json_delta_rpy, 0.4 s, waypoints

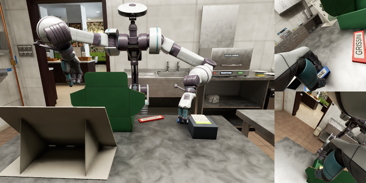R 680 -267 292, 1 0 -100, -100 -1 -1, 32, tips 21 32 153, 30 84 154, 5 84 154. L 565 344 27, 0 1 -100, -93 38 0, 28, tips 21 -30 154, 30 -81 155, 6 -76 155. Base. Camera 1434 117 453, -96 -6 -27, -6 100 -1

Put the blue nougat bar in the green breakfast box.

{"right": {"position": {"x": -0.3, "y": -0.2, "z": 0.0}, "thumb": {"thumb_x": 0.1, "thumb_y": -0.3, "thumb_z": 0.1}, "index": {"index_x": 0.0, "index_y": -0.8, "index_z": -0.3}}, "left": {"position": {"x": -6.3, "y": -20.5, "z": 21.7}, "grip": 0.09, "thumb": {"thumb_x": 1.0, "thumb_y": -14.0, "thumb_z": -3.0}, "index": {"index_x": 0.1, "index_y": 10.5, "index_z": -2.0}, "middle": {"middle_x": 0.6, "middle_y": 5.9, "middle_z": -2.0}}, "base": {"forward": 0.0, "left": -0.1, "turn_left": 0.0}}
